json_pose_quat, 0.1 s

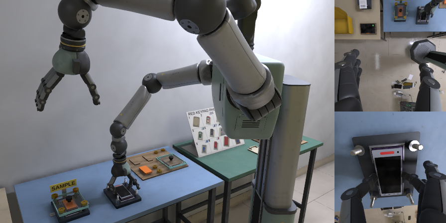R 532 -212 816, -3 0 -100, -85 -53 2, 51, tips 0 -37 145, 23 78 146, 0 32 147, -23 78 146. L 591 258 1387, 20 -17 -97, -87 -49 -9, 126, tips 0 76 145, 23 -74 147, 0 -74 147, -23 -74 147. Base. Camera 337 1012 1588, -2 -96 -29, -100 1 1
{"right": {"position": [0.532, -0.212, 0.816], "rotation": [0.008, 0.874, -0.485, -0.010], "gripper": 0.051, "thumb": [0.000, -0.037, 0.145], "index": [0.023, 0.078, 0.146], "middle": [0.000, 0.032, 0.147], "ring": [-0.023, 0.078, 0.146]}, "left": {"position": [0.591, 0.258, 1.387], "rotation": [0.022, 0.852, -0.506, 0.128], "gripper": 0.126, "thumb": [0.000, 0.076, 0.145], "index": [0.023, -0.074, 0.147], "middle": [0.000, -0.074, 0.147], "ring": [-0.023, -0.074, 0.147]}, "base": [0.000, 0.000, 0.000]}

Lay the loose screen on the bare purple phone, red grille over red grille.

{"right": {"position": [0.532, -0.212, 0.815], "gripper": 0.037, "thumb": [0.000, -0.036, 0.145], "middle": [0.000, 0.031, 0.147]}, "left": {"position": [0.591, 0.259, 1.387], "rotation": [0.022, 0.853, -0.506, 0.127]}}
